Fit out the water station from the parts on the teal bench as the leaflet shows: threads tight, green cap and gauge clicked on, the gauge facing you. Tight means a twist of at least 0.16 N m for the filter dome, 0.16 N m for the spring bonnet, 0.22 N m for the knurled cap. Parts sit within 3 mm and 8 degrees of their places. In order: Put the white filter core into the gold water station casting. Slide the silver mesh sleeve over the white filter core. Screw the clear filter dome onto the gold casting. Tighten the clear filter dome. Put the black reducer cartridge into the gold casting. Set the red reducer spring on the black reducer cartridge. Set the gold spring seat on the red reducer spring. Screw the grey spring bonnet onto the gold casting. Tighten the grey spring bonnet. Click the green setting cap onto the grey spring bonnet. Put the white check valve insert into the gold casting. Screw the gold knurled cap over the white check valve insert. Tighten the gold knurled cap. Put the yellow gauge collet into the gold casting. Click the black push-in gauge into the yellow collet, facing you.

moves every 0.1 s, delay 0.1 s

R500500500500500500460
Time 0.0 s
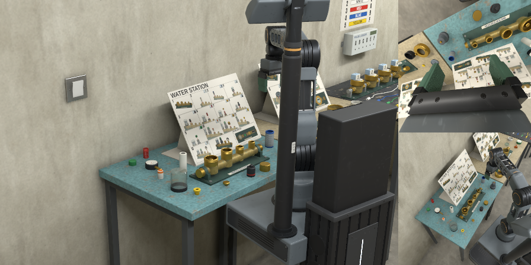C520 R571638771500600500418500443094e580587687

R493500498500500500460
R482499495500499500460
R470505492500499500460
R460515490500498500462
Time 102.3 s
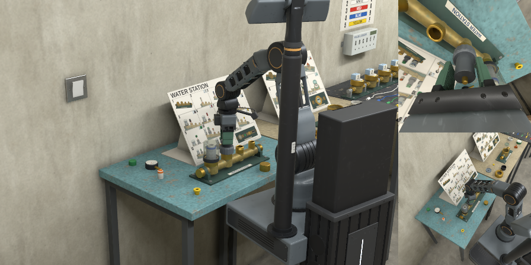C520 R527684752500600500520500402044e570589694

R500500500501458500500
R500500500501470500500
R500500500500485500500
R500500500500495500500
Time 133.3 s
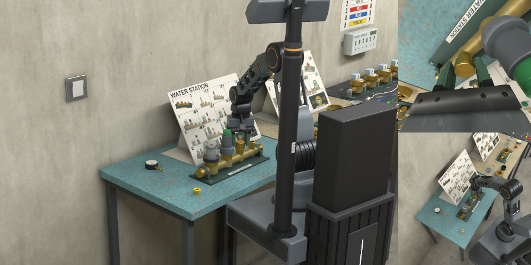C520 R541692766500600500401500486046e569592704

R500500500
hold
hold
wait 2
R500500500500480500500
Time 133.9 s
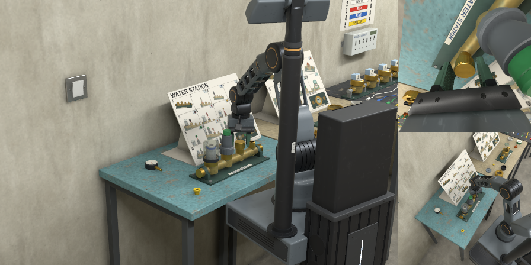C520 R541692766500600500400500495048e569592704

R500500500500459500500
R500500500500452500500
R500500500500451500500
R500500500500451500500
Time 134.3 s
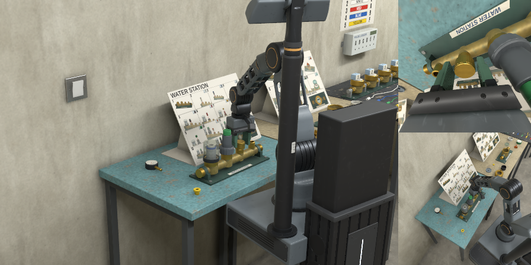C520 R541692766500600500419500441048e569592704

R500500500500451500500
R500500500500451500500
R500500500500451500500
R500500500500451500500
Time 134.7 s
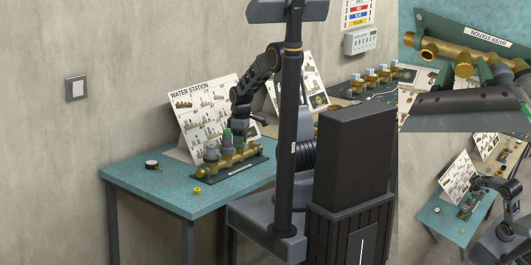C520 R541692766500600500481500402048e569592704

R500500500500451500500
R500500500500451500500
R500500500500451500500
R500500500500451500500
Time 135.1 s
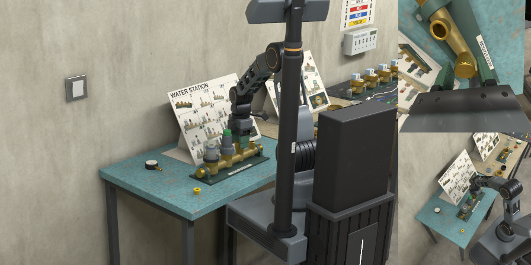C520 R541692766500600500553500415048e569592704

R500500500500452500500
R500500500500451500500
R500499500500452500483
R500499500500461501500
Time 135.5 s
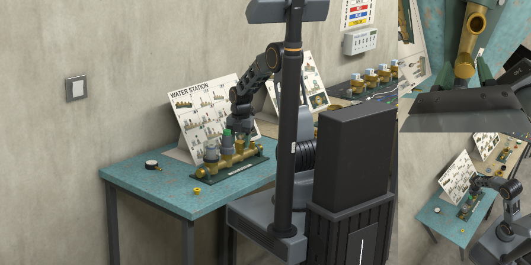C520 R541692766501600500597499474048e569592704

R500500500500472501500
R500500500500485500500
R500500500
R500500500500499500500
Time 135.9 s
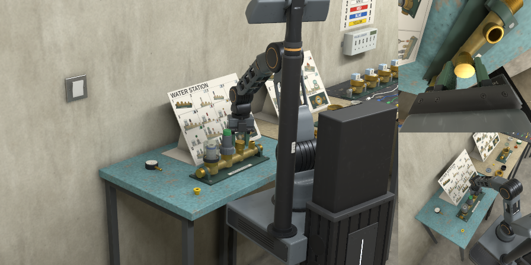C520 R540692766500600500600500509039e569592704

hold
R500500500500500500490
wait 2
R500500500500521500500
R500500500500542500500
R500500500500549500500
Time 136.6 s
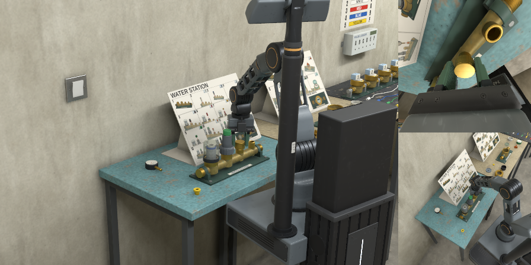C520 R540692766500600500600500497039e569592704

R500500500500549500500
R500500500500549500500
R500500500500549500500
R500500500500549500500
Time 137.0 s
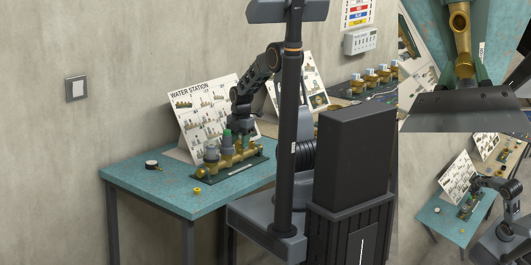C520 R540692766500600500572500430039e569592704

R500500500500549500500
R500500500500549500500
R500500500500548500500
R500500500500549500500
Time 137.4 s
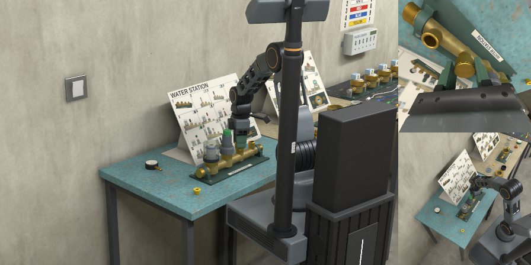C520 R540692766500600500504500400039e569592704

R500500500499549500500
R500500500499549500500
R500500500500550500500
R500500500500549500500
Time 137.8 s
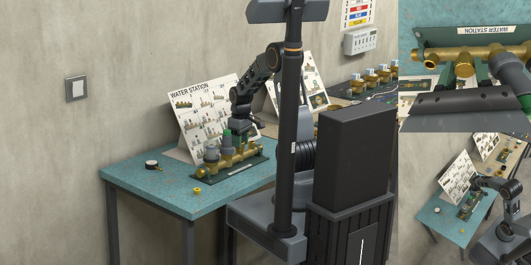C520 R540692766500600500428500430039e569592704

R500499500500548500510
R500499500500539501500
R500499500500528501500
R500500500500516500500
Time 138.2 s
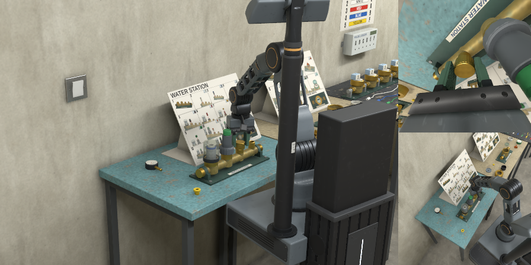C520 R540692766500600500401500487048e569592704

hold
hold
hold
hold
hold
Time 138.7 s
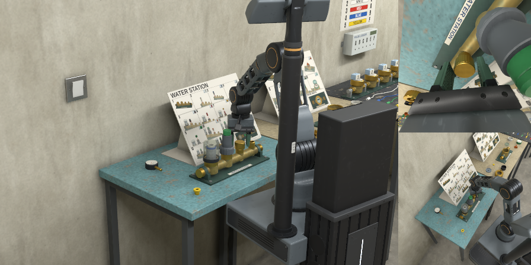C520 R540692766500600500400500496049e569592704

R500500500500480500500
R500500500500459500500
R500500500500452500500
R501500500500451500500
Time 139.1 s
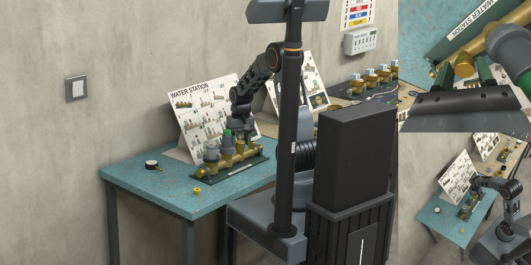C520 R540692766500600500414500449049e569592704

R501500500500451500500
R500500500500450500500
R500500500500450500500
R500500500500451500500
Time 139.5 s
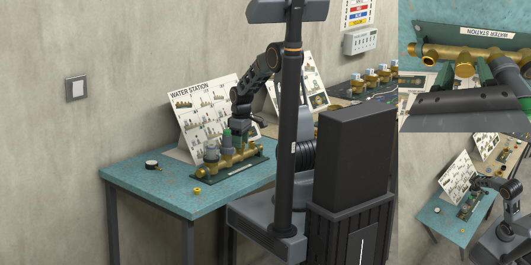C520 R541692766500600500472500404049e569592704

R500500500500452500500
R500500500500451500500
R500499500501451500500
R500499500501452500500
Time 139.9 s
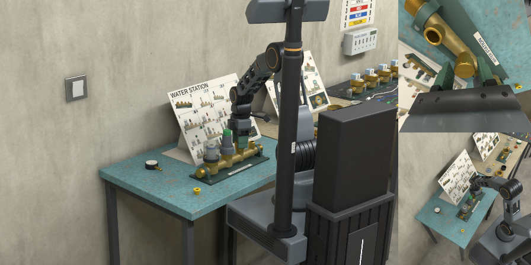C520 R541692766500600500536500407049e569592704

R500500500500451500500
R500501500500451500500
R500500500500451500500
R500499500500453500482
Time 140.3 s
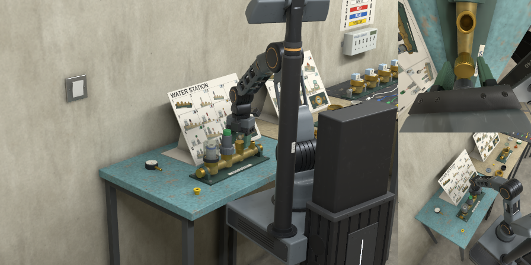C520 R541693766500600500590500456049e569592704

R500500501500461500500
R500500500500471500500
R500500500501485500500
R500500500501495500500
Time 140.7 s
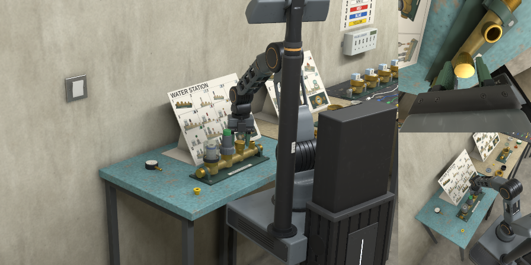C520 R541692766500600500600500507040e569592704

hold
hold
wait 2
R500500500500521500500
R500500500499542500500
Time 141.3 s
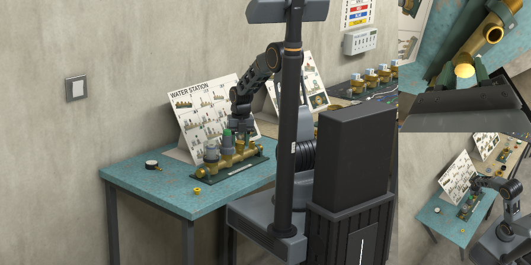C520 R540692766500600500600500505039e569592704

R500500500499548500500
R500500500500549500500
R500500500500549500500
R500500500500548500500
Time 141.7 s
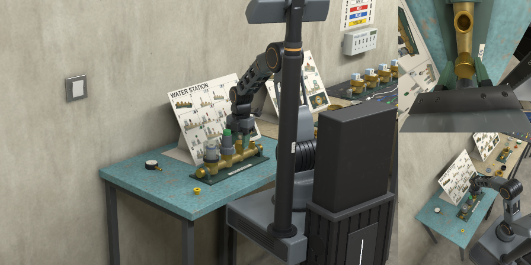C520 R541692766500600500577500436039e569592704

R500500500500548500500
R500500500500549500500
R500500500500549500500
R500500500500549500500
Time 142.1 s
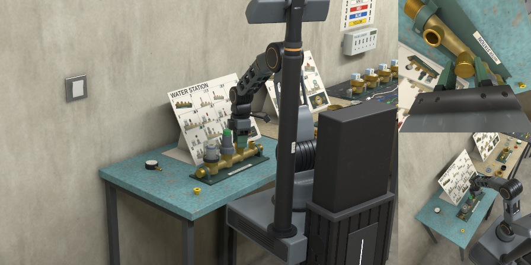C520 R541692766500600500514500401039e569592704

R500500500500549500500
R500500500500549500500
R500499500500548500500
R500499500500548500500
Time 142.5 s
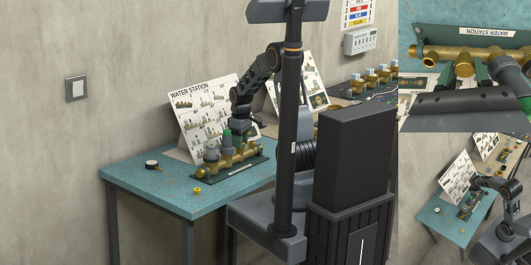C520 R541692766500600500442500418039e569592704

R500499500500549500500
R500499500500547500510
R500499501500539500500
R500499501500529500500
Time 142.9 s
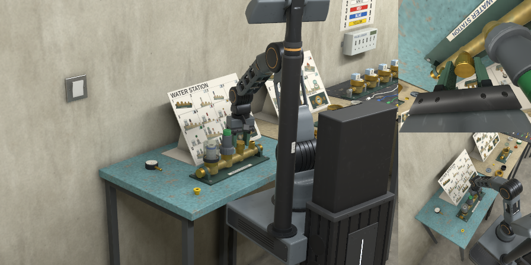C520 R541693766500600500403500476039e569592704

R500499501500516500500
hold
hold
hold
